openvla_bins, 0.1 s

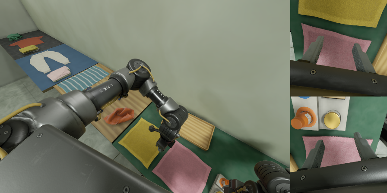R 364 458 499, 0 67 75, -45 67 -59, 61. L 107 282 640, 0 67 75, 66 -56 50, 60. Base. Head 25 48. Camera 815, 0 -67 -75

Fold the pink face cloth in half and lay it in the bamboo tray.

122 123 130 128 136 136 140 129 129 128 128 128 128 138 128 128 128 128 128
